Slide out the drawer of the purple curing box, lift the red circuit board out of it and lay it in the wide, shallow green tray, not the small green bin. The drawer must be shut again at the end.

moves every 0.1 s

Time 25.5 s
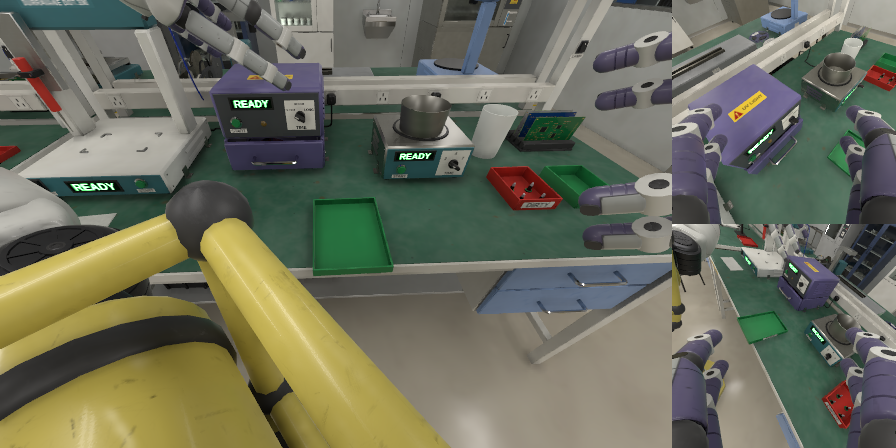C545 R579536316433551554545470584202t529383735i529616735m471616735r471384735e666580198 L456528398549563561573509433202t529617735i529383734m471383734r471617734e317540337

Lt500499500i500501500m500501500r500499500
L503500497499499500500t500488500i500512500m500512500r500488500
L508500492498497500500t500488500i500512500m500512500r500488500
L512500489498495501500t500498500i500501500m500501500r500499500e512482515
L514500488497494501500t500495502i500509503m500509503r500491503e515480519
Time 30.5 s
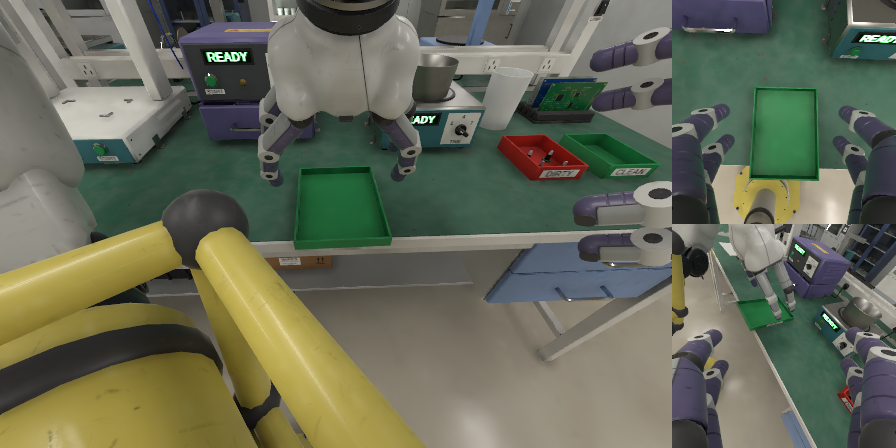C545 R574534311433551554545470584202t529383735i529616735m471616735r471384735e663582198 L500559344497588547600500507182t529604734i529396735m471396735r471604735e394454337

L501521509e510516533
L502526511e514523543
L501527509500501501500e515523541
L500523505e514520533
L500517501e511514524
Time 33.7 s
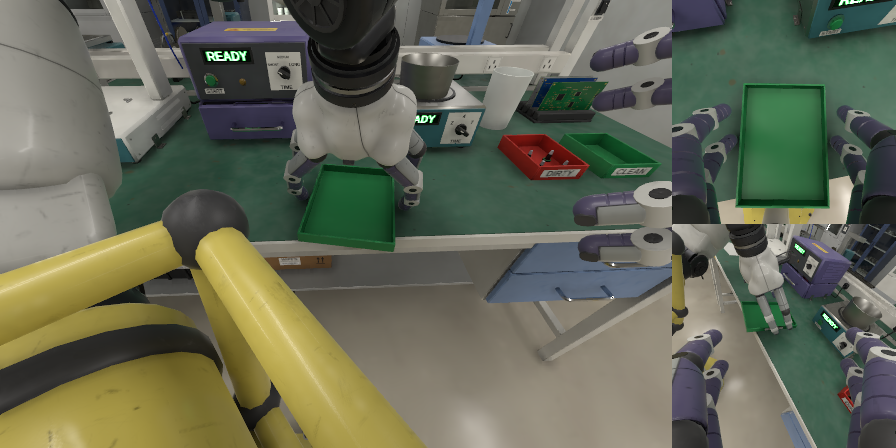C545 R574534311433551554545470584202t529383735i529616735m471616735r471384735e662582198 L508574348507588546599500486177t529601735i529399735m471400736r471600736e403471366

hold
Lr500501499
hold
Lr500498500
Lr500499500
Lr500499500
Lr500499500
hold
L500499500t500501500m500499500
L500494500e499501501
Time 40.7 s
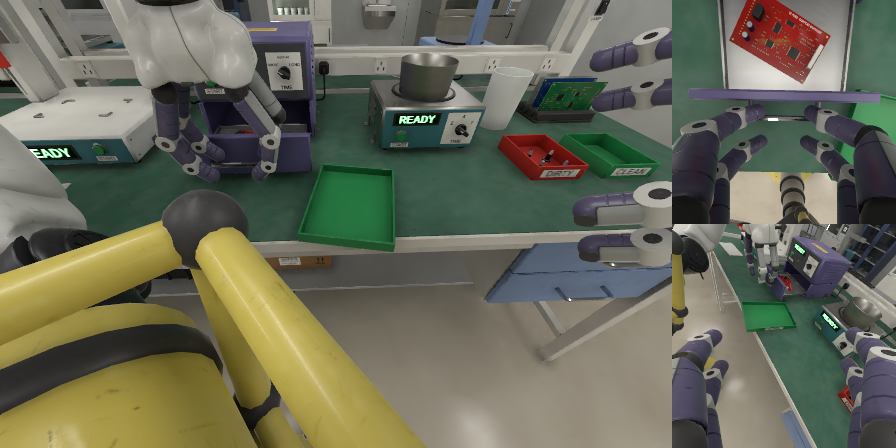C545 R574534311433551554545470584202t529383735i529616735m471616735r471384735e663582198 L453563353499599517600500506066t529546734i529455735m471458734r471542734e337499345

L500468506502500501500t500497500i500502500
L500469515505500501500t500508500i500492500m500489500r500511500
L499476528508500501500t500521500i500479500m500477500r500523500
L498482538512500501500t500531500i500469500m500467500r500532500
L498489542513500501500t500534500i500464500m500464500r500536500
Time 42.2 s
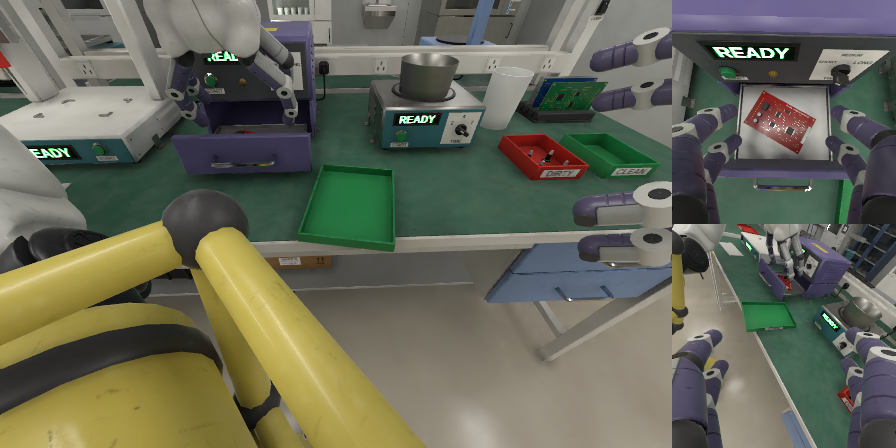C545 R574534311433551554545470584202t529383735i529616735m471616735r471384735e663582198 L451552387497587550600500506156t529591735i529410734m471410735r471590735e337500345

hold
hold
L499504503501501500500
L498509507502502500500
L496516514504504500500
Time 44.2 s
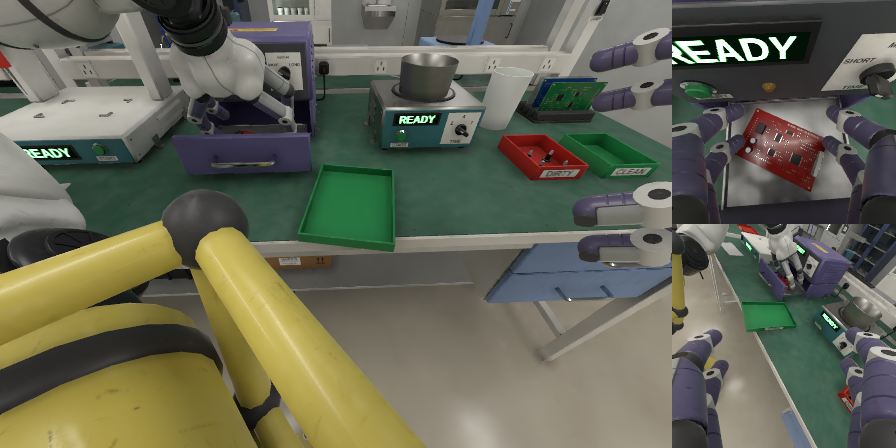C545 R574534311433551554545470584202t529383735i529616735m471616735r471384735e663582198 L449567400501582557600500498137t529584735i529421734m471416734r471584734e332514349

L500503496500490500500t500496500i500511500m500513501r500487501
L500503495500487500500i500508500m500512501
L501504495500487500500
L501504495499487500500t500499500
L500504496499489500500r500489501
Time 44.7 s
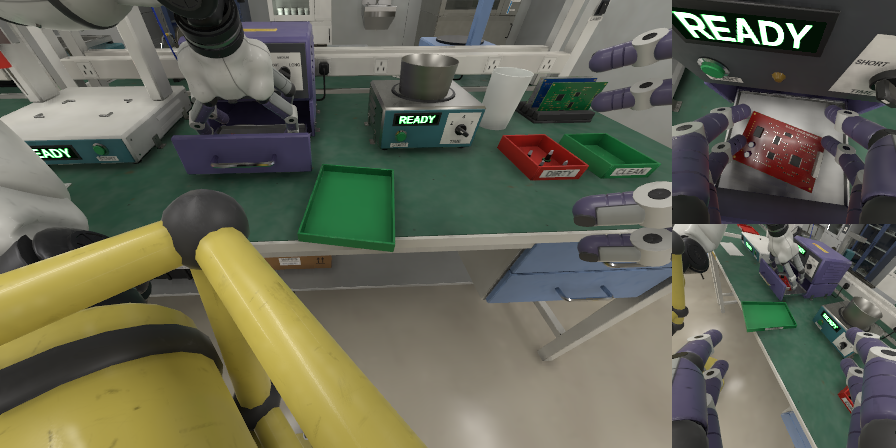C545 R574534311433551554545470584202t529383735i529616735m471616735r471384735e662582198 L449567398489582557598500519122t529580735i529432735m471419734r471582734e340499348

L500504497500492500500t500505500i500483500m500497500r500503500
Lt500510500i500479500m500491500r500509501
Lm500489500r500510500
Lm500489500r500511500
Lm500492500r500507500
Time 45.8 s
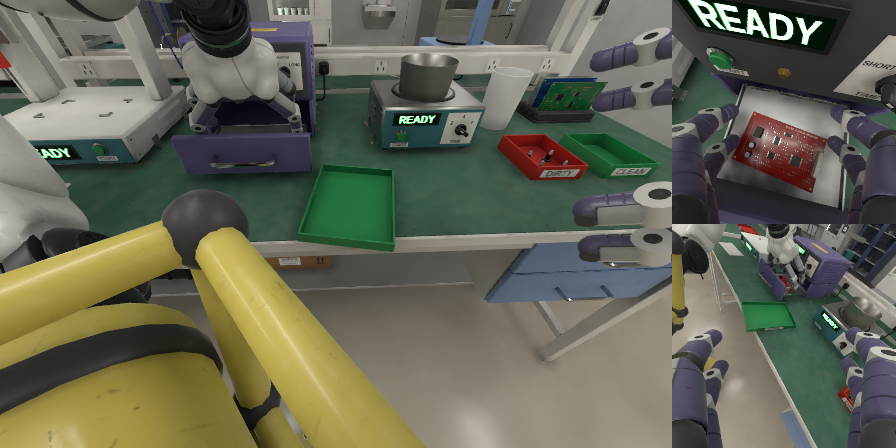C545 R574534311433551554545470584202t529383735i529616735m471616735r471384735e662582198 L449567397486582555597500525153t529590735i529411735m471407734r471593735e343494347

Lm500502500r500498500
Lr500497500
L499502500t500501500i500498500r500498500
L500497499
L500491497
L501486495499504500500
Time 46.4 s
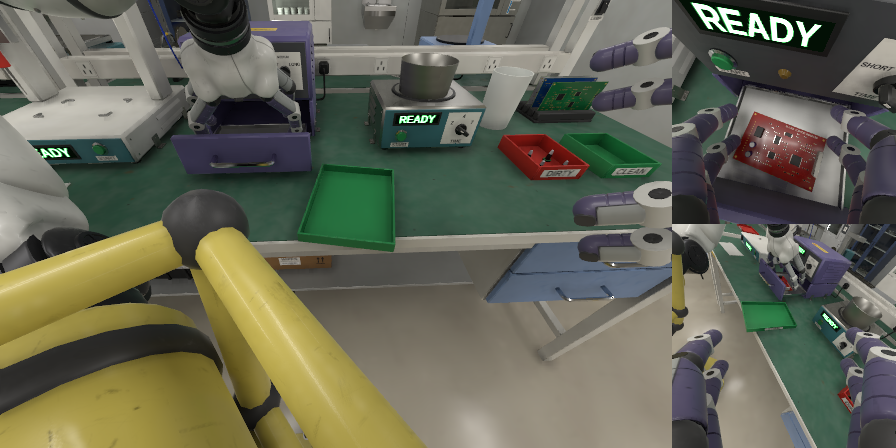C545 R574534311433551554545470584202t529383735i529616735m471616735r471384735e662582198 L449565396485582556597500525155t529590735i529410735m471408734r471592734e343493346

L502486493497509500500
L502492494496514500500
L503497495496517500500
L502499496496516499500
L502499496496512500500
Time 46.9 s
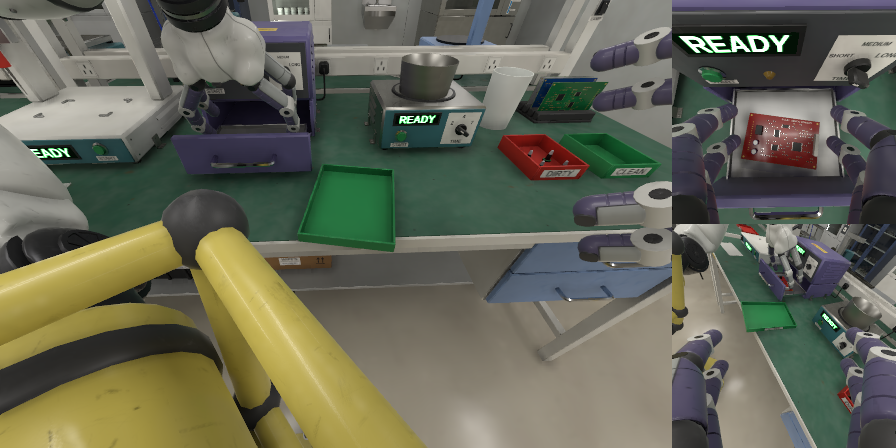C545 R574534311433551554545470584202t529383735i529616735m471616735r471384735e663582197 L451561393500585552600500500155t529590735i529410735m471408734r471592734e334509350

L501499497498508500500
L501500498499504501500
hold
hold
hold
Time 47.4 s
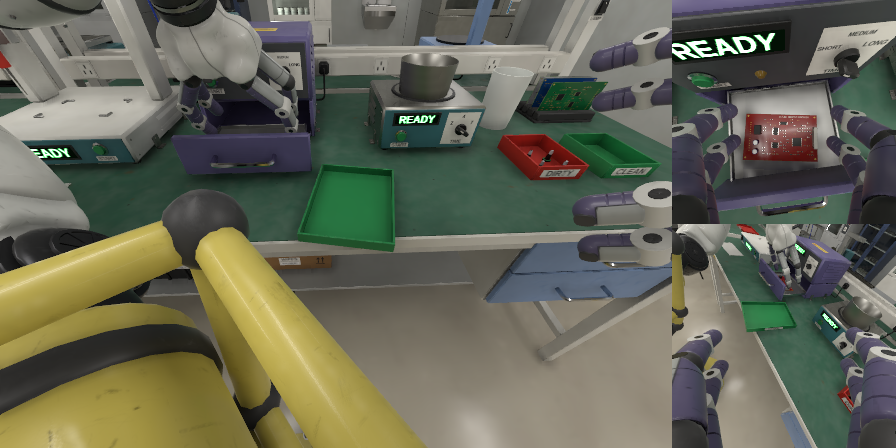C545 R574534311433551554545470584202t529383735i529616735m471616735r471384735e662582198 L451561392504587550600500491155t529590735i529410735m471408734r471592734e333514351

L500500500500500500500
L500501501
L500503503500498500500
L500507505500496500500
L500509505500496500500
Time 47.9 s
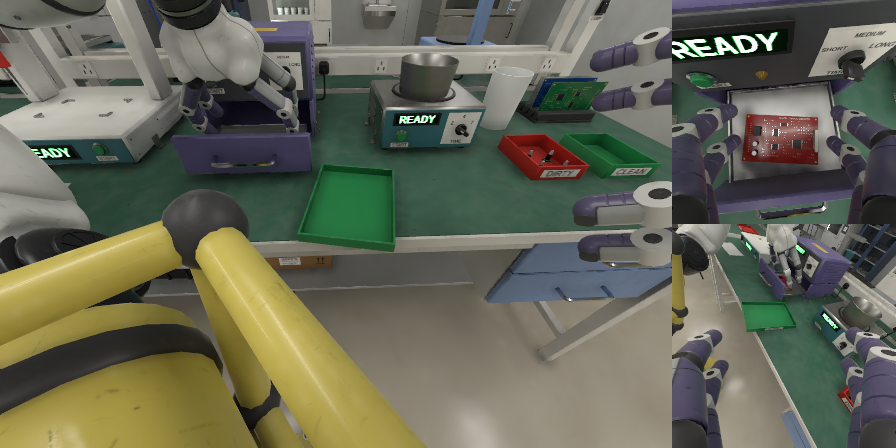C545 R574534311433551554545470584202t529383735i529616735m471616735r471384735e662582198 L451562393502587550600501494155t529590735i529410735m471408734r471592734e334513352

L499511506500497500500
L500511505500498500500
L500510503t500495499i500505499m500507500r500493500
L500506501t500489499i500511499m500513500r500487500
L500502501t500490500i500512500m500513500r500487500
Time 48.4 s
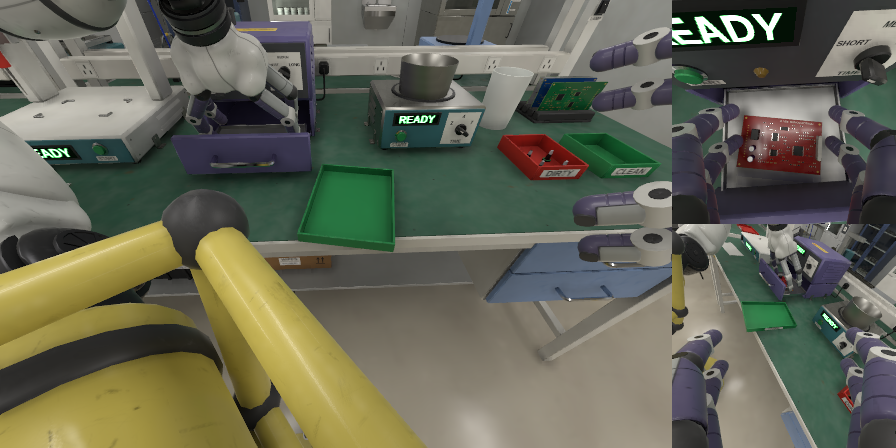C545 R574534311433551554545470584202t529383735i529616735m471616735r471384735e663582198 L451567395501587550600500498144t529584734i529415734m471415734r471586734e334515353

L500502501t500493500i500512500m500512500r500487500
L500503501t500496500i500506500m500501500r500499500
Lt500496500i500504500
L500504500t500506501i500502501m500503501r500496501
Lt500503500i500507500m500509501r500490501
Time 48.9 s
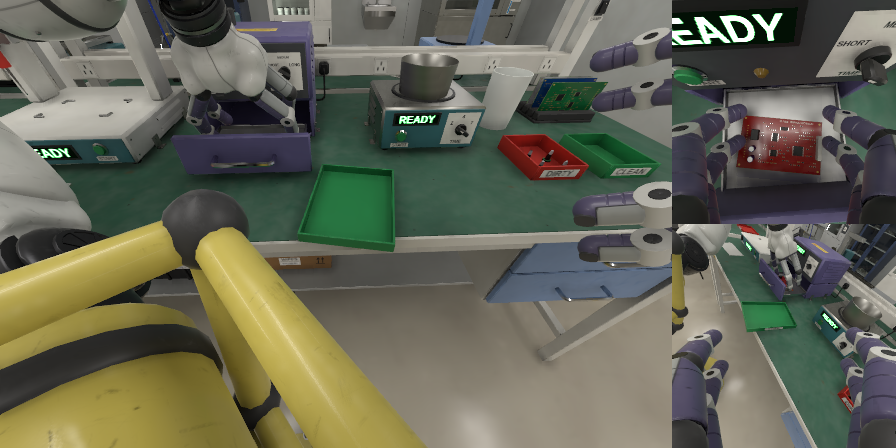C545 R574534311433551554545470584202t529383735i529616735m471616735r471384735e663582198 L451567395501587550600500498126t529578735i529426734m471417734r471583734e334515353

Lt500497500i500512500m500515501r500485501
Lt500491500i500515499m500520500r500480501
hold
Lt500497500
L500503500
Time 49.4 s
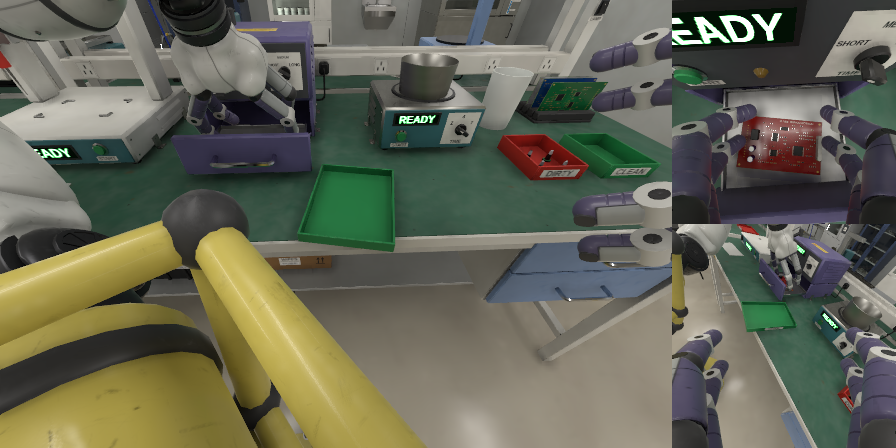C545 R574534311433551554545470584202t529383735i529616735m471616735r471384735e662582198 L451567395501587549600500498105t529572735i529442734m471418734r471582734e334515353

L500499500501499500500
L499493500501498500500t500501500i500485501m500510501r500490501
L499483500500498500500m500512501r500489501
L500475499500497500500m500514500r500487500
L500472497m500516500r500486500
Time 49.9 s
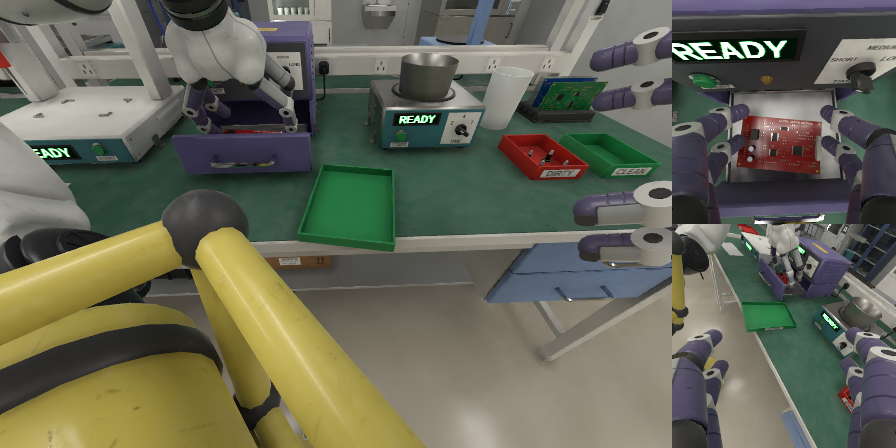C545 R574534311433551554545470584202t529383735i529616735m471616735r471384735e663582198 L451561395499587550600500501119t529573735i529429735m471417735r471581734e335509351

L500471496m500518500r500484500
L500471494500501500500i500499500m500520500r500483500
L501472492500502500500m500522499r500481500
L502471490500504500500m500524499r500480500
L501473490500505500500m500525499r500478500
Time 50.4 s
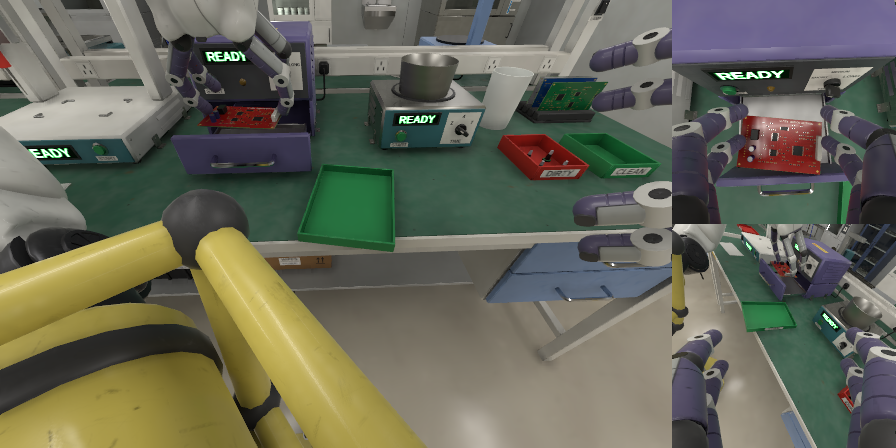C545 R574534311433551554545470584202t529383735i529616735m471616735r471384735e662582198 L451546391500587550600500499120t529573735i529428735m471418734r471581734e336501345

L501479491500504500500m500527499r500476500
L501487494500503500500m500529499r500475500
L501494497m500530498r500473499
Lm500532498r500472499
Lm500534497r500470499
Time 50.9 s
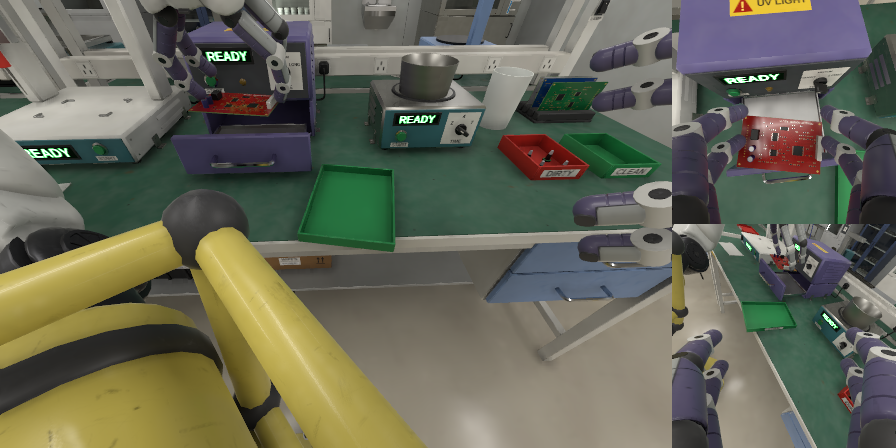C545 R574534311433551554545470584202t529383735i529616735m471616735r471384735e662582198 L452539388503586550600501494120t529573735i529428735m471418734r471581734e336499343

Lm500536497r500469499
Lm500537497r500467499
Lm500539496r500466498
L501499499m500540496r500464498
L504497496500503500500m500542496r500463498
L508494492500507500500m500544495r500461497
L514489487499511500500m500545495r500460497
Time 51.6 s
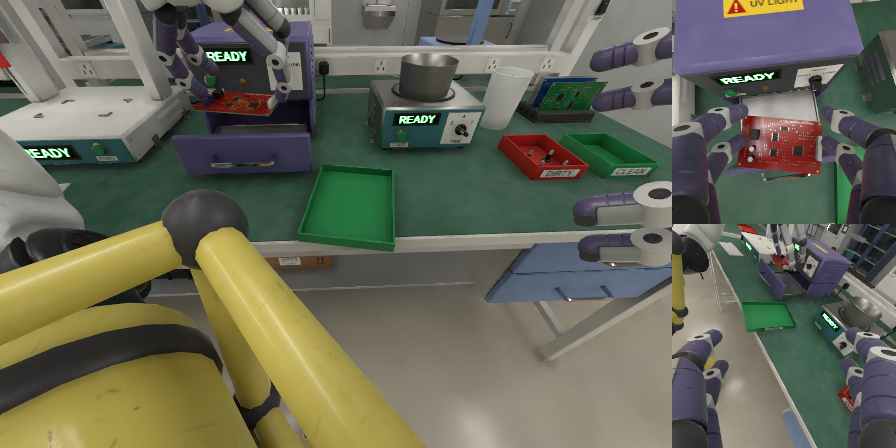C545 R574534311433551554545470584202t529383735i529616735m471616735r471384735e663582198 L454538386505586550599501489120t529573735i529427735m471418734r471581734e336499343

L519485482499515500500m500547494r500458497
L523482479500517499500m500548494r500457496
L524482478500519499500m500550493r500455496
L524482478499519499500m500551493r500454495
L525483478498519499500m500552493r500452495
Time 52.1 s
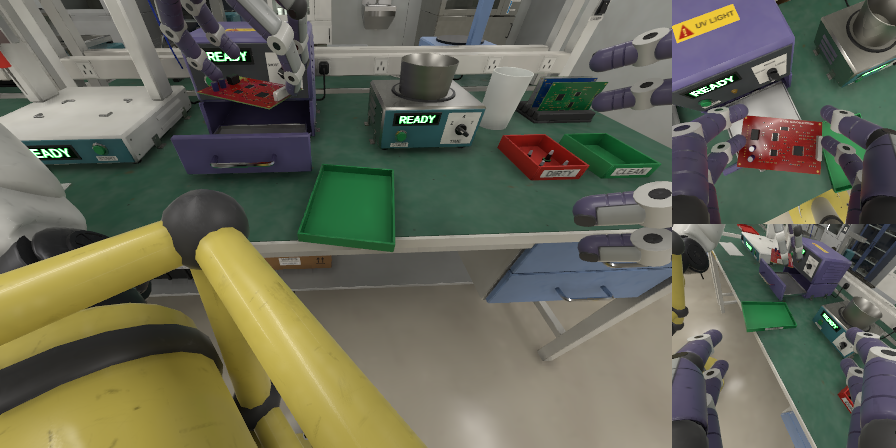C545 R574534311433551554545470584202t529383735i529616735m471616735r471384735e662582198 L466529375519586547591502459120t529573735i529427735m471418734r471581734e339496343

L525485479498519499500m500553493r500451495
L525489480499519499500m500554493r500450494
L525493480499519498500m500555493r500448494
L525497481499519498500m500556492r500447493
L525501482499519499500m500557492r500446493
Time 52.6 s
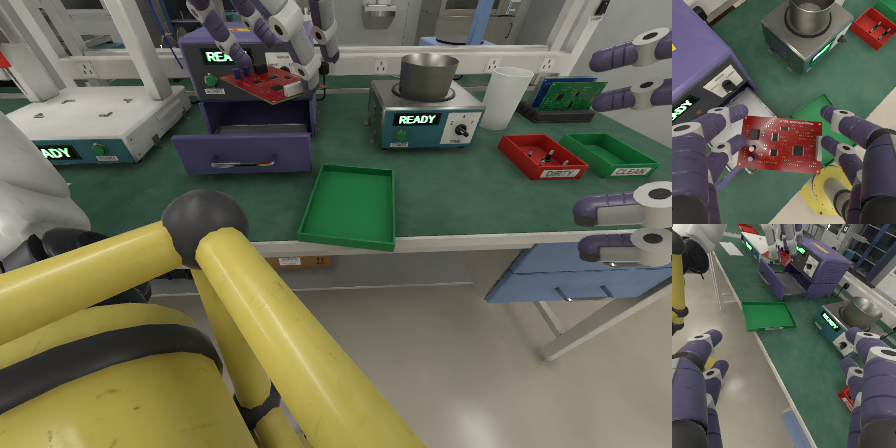C545 R574534311433551554545470584202t529383735i529616735m471616735r471384735e663582198 L480524364533587537572502431120t529573735i529427735m471418734r471581734e343494347

L525505482498520499500m500558492r500445493
L525509483498520498500m500559492r500444493
L524514484498519498500r500443493
L525518485498519498500r500442492
L525522485499520499500
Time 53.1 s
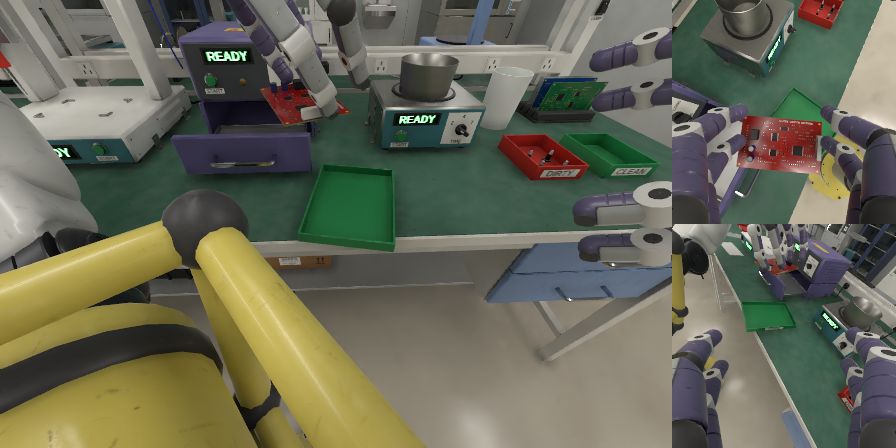C545 R574534311433551554545470584202t529383735i529616735m471616735r471384735e662582198 L494529355544587523544502410120t529573735i529427735m471417735r471580734e348496354

L525526487499519499500
L525528486498519498500
L524529487498519498500
L524530488498519499500
L524529487498518499500
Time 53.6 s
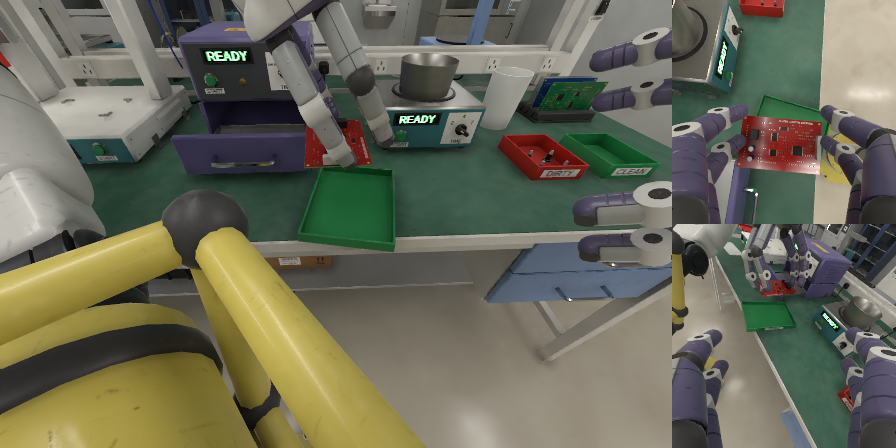C545 R574534311433551554545470584202t529383735i529616735m471616735r471384735e663582198 L508544347548587506510501401120t529573735i529427735m471417735r471580734e355499364

L521530489499516498500
L514531493499511498500
L507528496499506498500
L502519498
L500510499
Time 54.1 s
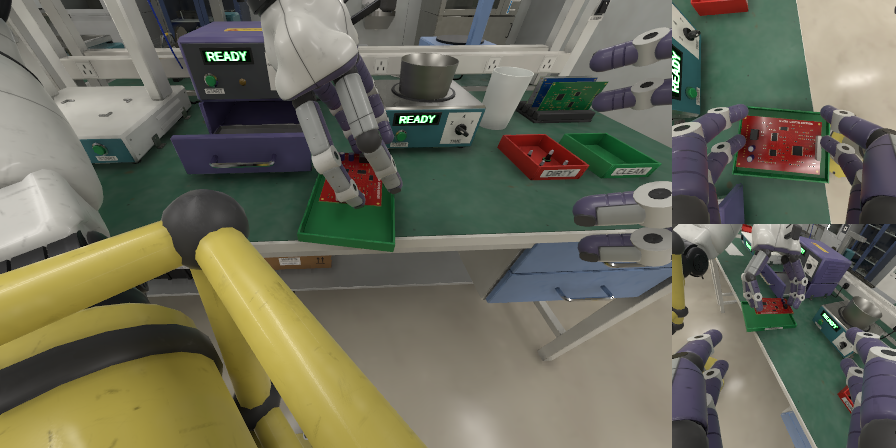C545 R574534311433551554545470584202t529383735i529616735m471616735r471384735e663582198 L514558342549587497493500400120t529573735i529427735m471417735r471580734e359502369

L500504500
hold
hold
hold
hold
L499506501
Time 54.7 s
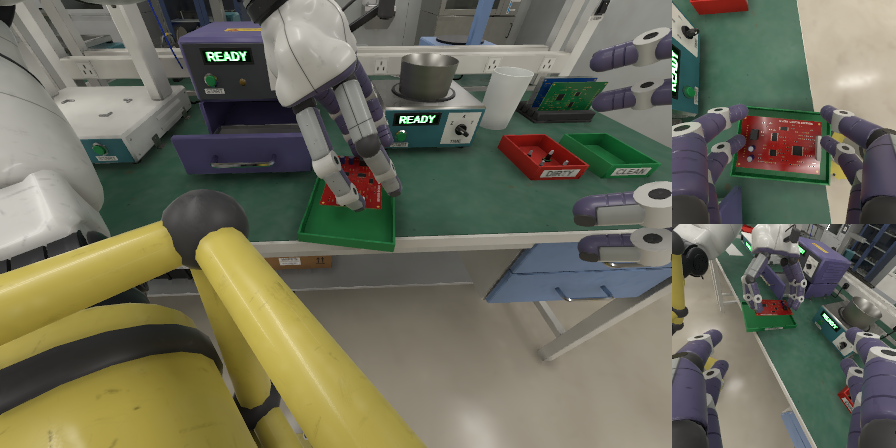C545 R574534311433551554545470584202t529383735i529616735m471616735r471384735e662582198 L514560343550586497493500400120t529573735i529427735m471417735r471580734e358504370

L499513501
L499521501
L500524501
L499521501
L499516501
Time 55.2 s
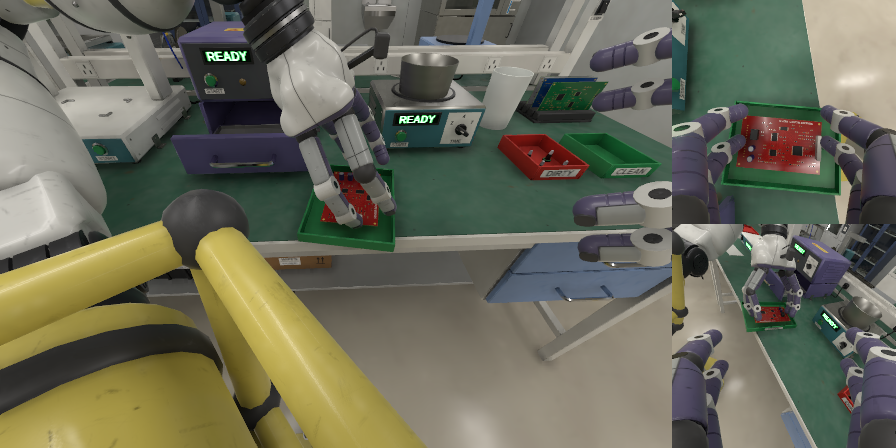C545 R574534311433551554545470584202t529383735i529616735m471616735r471384735e662582198 L514570343550586496493500400120t529573735i529427735m471417735r471580734e358508372

L499511500
L500508500t500510500i500490500m500552495r500452496
L500504500t500516500i500484500m500545498r500459499
Li500486500m500544498r500460499
Lm500543499r500463500
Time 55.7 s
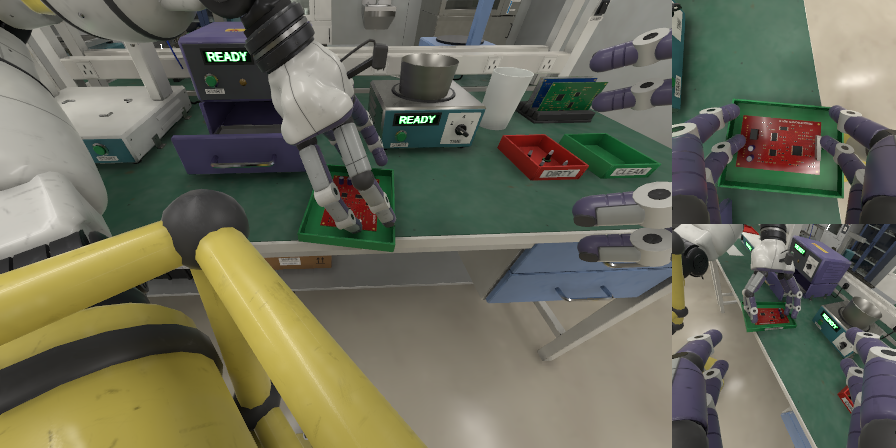C545 R574534311433551554545470584202t529383735i529616735m471616735r471384735e663582198 L514572343550587497493500400150t529588735i529412735m471417735r471579735e358509373

Lr500464500
Lm500541498r500466500
Lm500540498r500468500
Lm500538498r500470500
Lm500537498r500471500
Lm500536498r500473500
Lm500535498r500475500
Lm500533499r500477501
Lm500532499r500479501
Lm500531499r500480501
L500504499500500500500m500529499r500482501
Lm500528499r500483501
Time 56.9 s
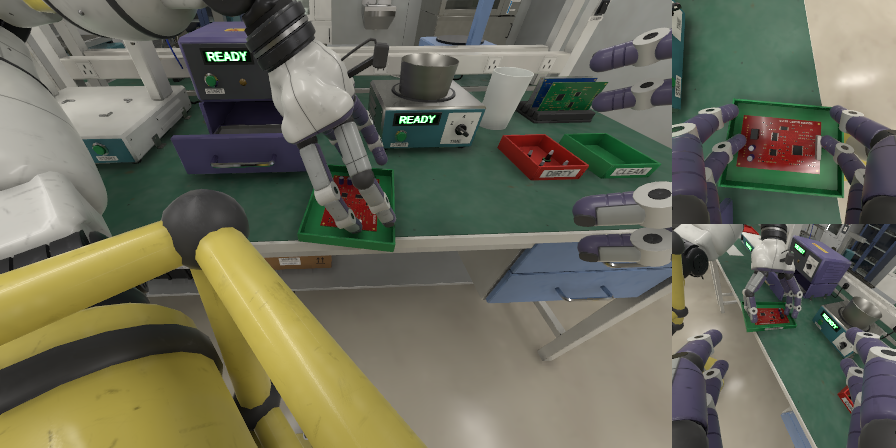C545 R574534311433551554545470584202t529383735i529616735m471616735r471384735e663582198 L514572343549587497493500400152t529589735i529411735m471418736r471581736e358509373

Lm500527499r500485501
Lm500525499r500487501
Lm500524499r500488501
Lm500522499r500489501
Lm500520499r500490500
Lm500518499r500491500
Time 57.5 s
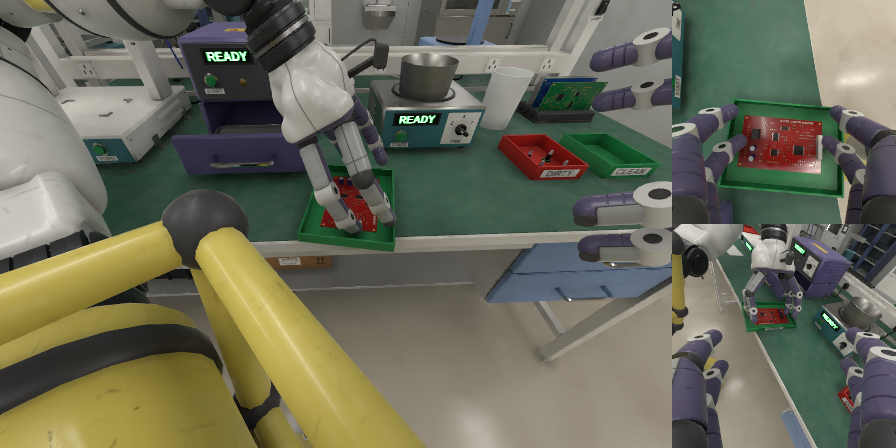C545 R574534311433551554545470584202t529383735i529616735m471616735r471384735e663582198 L514572343550587496493500400152t529589735i529411735m471419735r471583736e358509373

L500504499m500516499r500491500
Lm500514500r500492501
Lm500513500r500493501
Lm500511501r500494501
Lm500509501r500495501
Lm500508501r500496501
Lm500506501r500497501
Lm500504501r500498501
Lm500503500r500499500
Lm500501500
Lm500499500r500501500
Lm500498500
Lm500496500r500502500
Lm500495500r500503500
Lm500494500r500504500
Lm500493500r500505500
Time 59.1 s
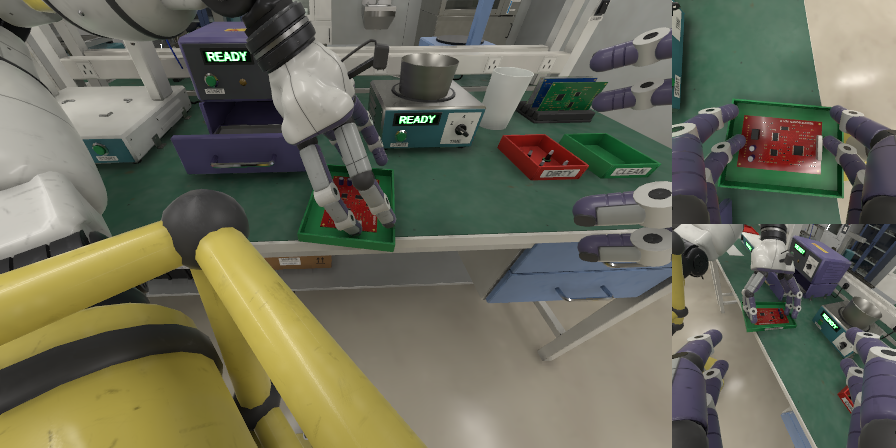C545 R574534311433551554545470584202t529383735i529616735m471616735r471384735e663582198 L514572343550587497493500400152t529589735i529411735m471416735r471585735e358509373

Lm500493500r500506500
hold
Lm500495500r500505500
Lm500496500
Lm500497499r500503499
Lr500503499
hold
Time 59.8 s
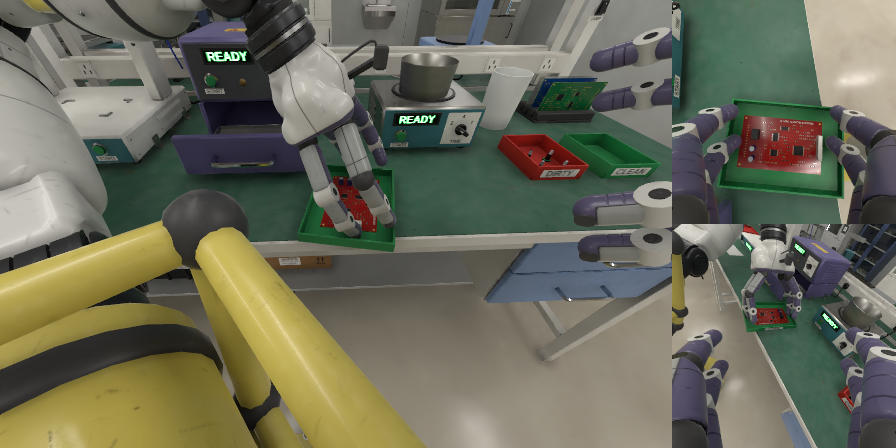C545 R574534311433551554545470584202t529383735i529616735m471616735r471384735e663582198 L514573343550587497493500400152t529589735i529411735m471409734r471591734e358509373

L500502500
L500497500m500499500r500501500
L500489500
L499478500m500501500r500499500e501495497
L497472499500498500500m500502501r500498501e501491494
L492474498499493502500e497487490
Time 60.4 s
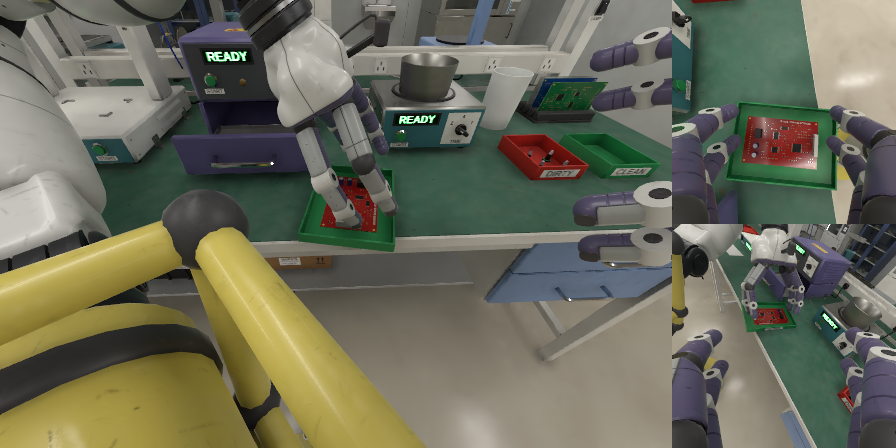C545 R574534311433551554545470584202t529383735i529616735m471616735r471384735e663582198 L513565343550587497494500400152t529589735i529411735m471410734r471591734e358507371

L486478497499488503500m500501500
L482484496499484503500r500499500
L480489496499483504500
L479491496499482504500
L480491496499482504500
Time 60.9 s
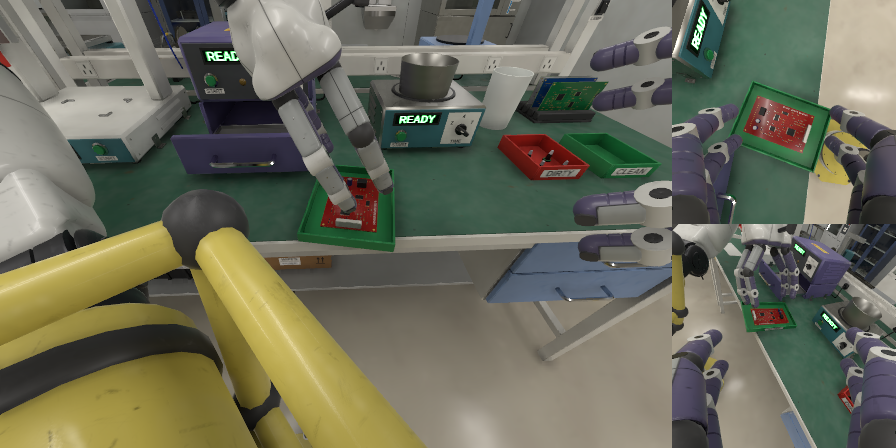C545 R574534311433551554545470584202t529383735i529616735m471616735r471384735e662582198 L504556342545589509523498403152t529589735i529411735m471411735r471589735e353499363

L480491496499483505500
L480492497499483505500
L480492497498482505500
L479492497498482505500
L479492498498482505500
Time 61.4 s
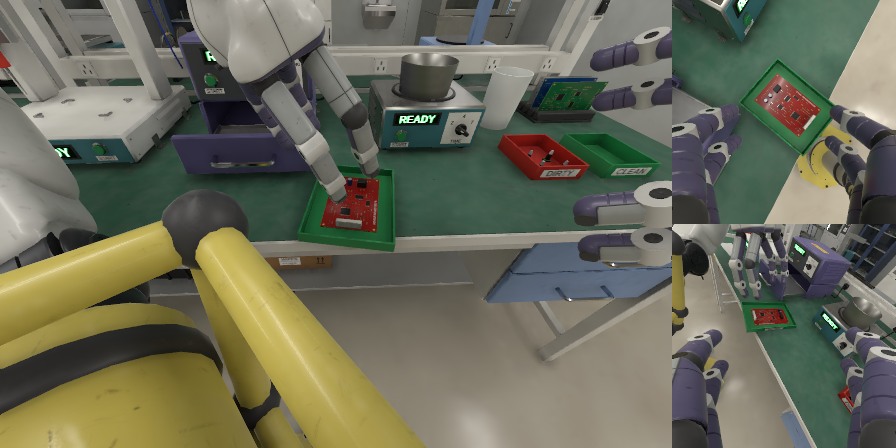C545 R574534311433551554545470584202t529383735i529616735m471616735r471384735e662582198 L492552340534592519554497416152t529589735i529411735m471411735r471589735e350490351

L479493500498483504500
L479494501498482504500
L478495502498482504500m500501500
L478496502497482504500t500496500i500505500m500506500r500495500
L478497504497482504500t500500499i500500499m500501500r500501500
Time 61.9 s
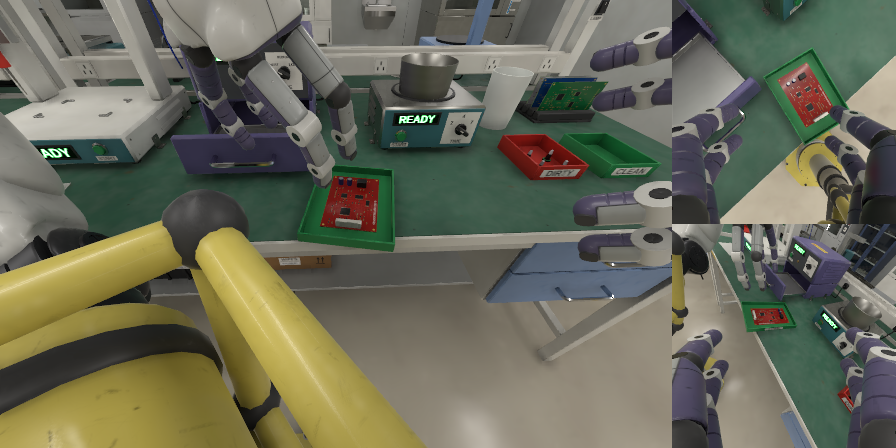C545 R574534311433551554545470584202t529383735i529616735m471616735r471384735e662582198 L481549341523594524578497438150t529588735i529412735m471412734r471588735e346485341

L478498505497482504500t500496500i500506500m500506500r500494500
L478498505497482504500t500501500i500498500m500498500r500501500
L478498506497483504500m500498500
L477499507497482503500i500497500
L477500508497482503500
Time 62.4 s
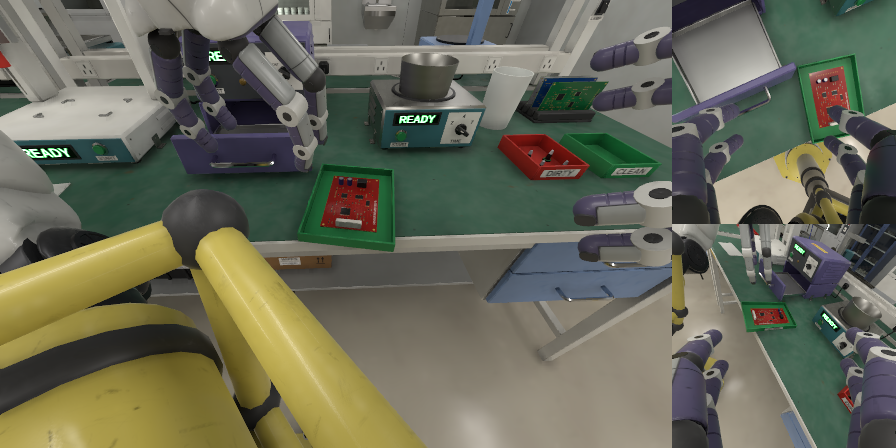C545 R574534311433551554545470584202t529383735i529616735m471616735r471384735e662582198 L468548344511597523594497466150t529588735i529413735m471413735r471587735e342484334

L476500508497482503500
L477500509497482504500
L478501508498482504500
L480508508498484503500
L482517507498487503500
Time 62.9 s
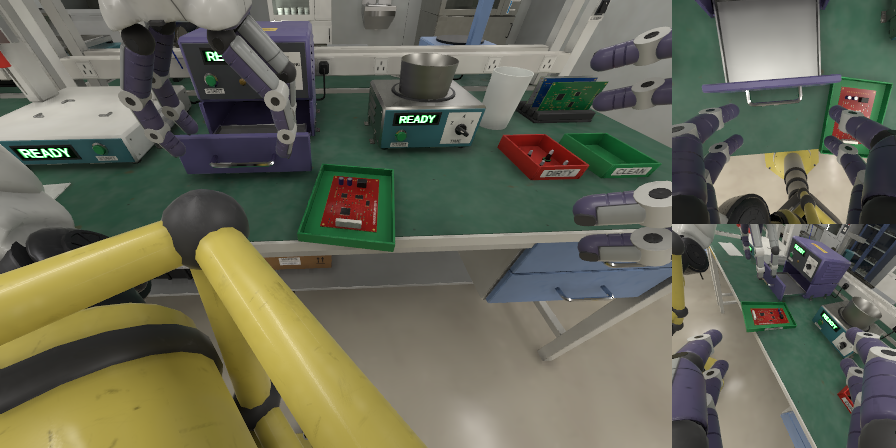C545 R574534311433551554545470584202t529383735i529616735m471616735r471384735e662582198 L456549348502598518600498498150t529588735i529412735m471413735r471587735e338485329

L489527506499492502500
L496531504
L499526502
L500517501
L500509501
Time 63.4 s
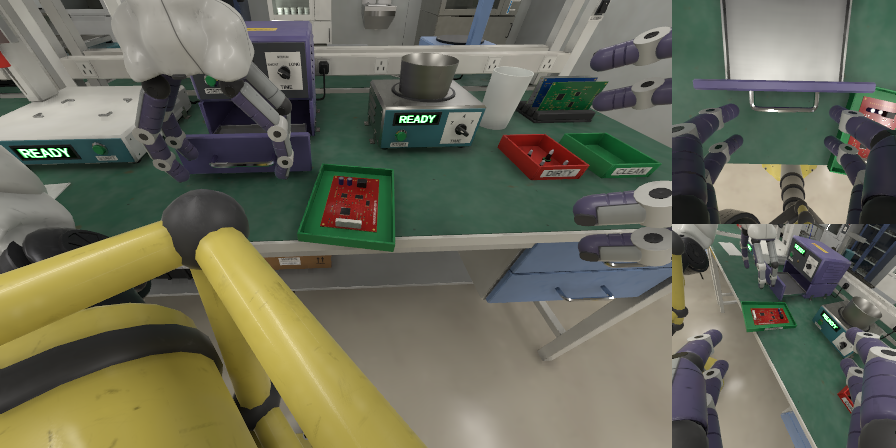C545 R574534311433551554545470584202t529383735i529616735m471616735r471384735e662582198 L453562350499599517600500506150t529588735i529412735m471413735r471587735e337489332

hold
hold
hold
L500500505
L499500511
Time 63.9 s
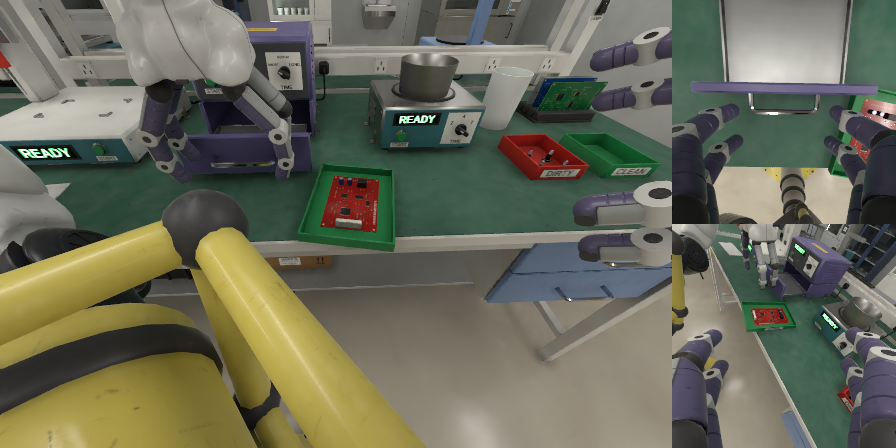C545 R574534311433551554545470584202t529383735i529616735m471616735r471384735e662582198 L453563352499598517600500505150t529588735i529412735m471413735r471587735e337490332

L499500516
L499501519502500500500
L499502526506500501500
L499502533510500501500
L498503538512500501500
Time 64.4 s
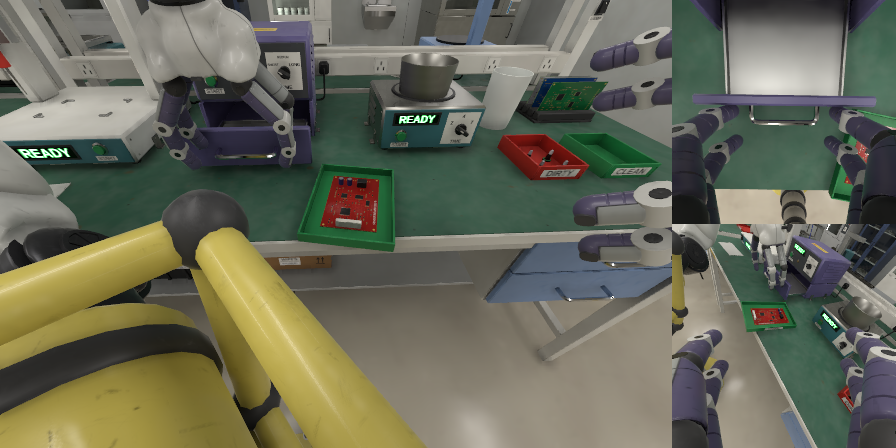C545 R574534311433551554545470584202t529383735i529616735m471616735r471384735e662582198 L452564365498597525600500505150t529588735i529412735m471413735r471587735e336493336

L498503539513500501500
L498503539514500501500
L498503539514500500500
L498503536513500500500
L498503534512500500500
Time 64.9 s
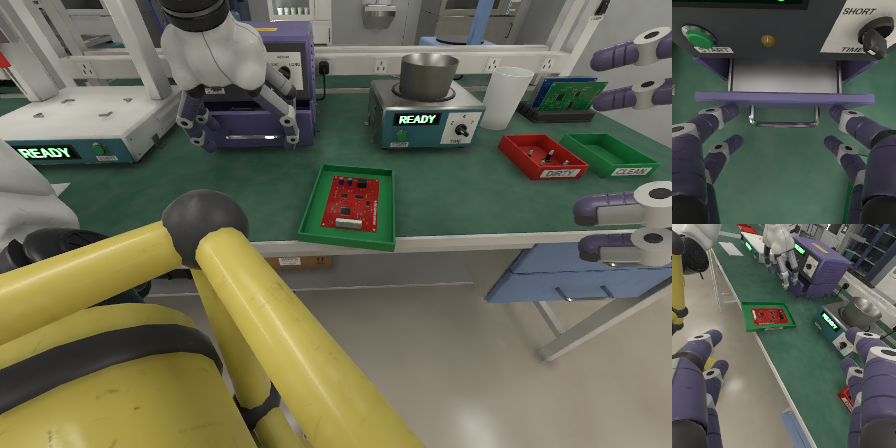C545 R574534311433551554545470584202t529383735i529616735m471616735r471384735e663582198 L451566387497590544600500505150t529588735i529412735m471413735r471587735e336495338

L499502525509500501500e500498499
L499500515506500500500t501500500
L500499510
L499500510502500500500
L499500509
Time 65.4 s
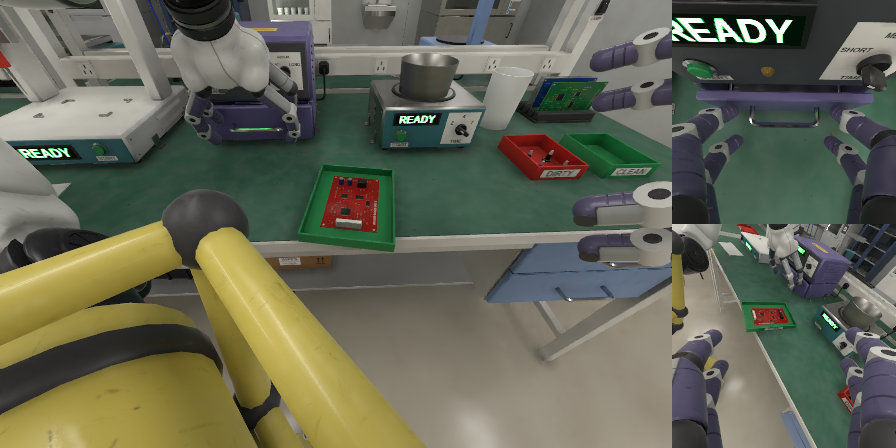C545 R574534311433551554545470584202t529383735i529616735m471616735r471384735e662582198 L451566395497587549600500505150t530588735i529412735m471413735r471587735e336496339

L500500507
hold
L500500502
hold
hold
L500499497
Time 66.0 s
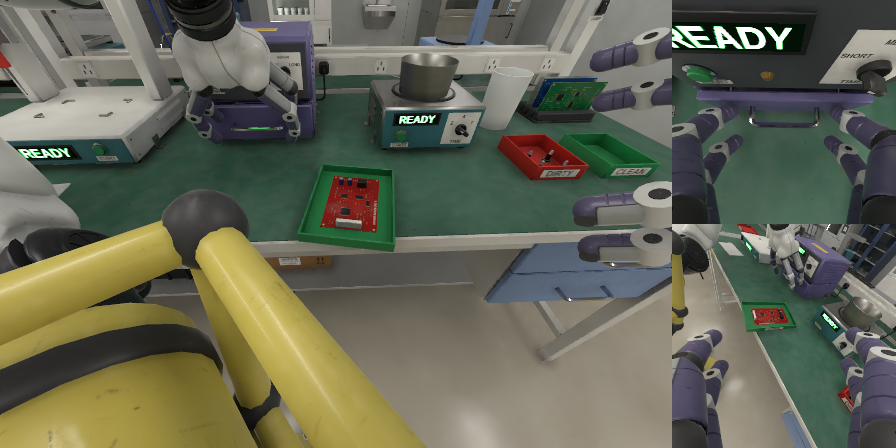C545 R574534311433551554545470584202t529383735i529616735m471616735r471384735e662582198 L451566396497587550600500505150t530588735i529412734m471413735r471587735e336496340

L500496492
L501492483
L502486475t499500500
L501479470
L501473468
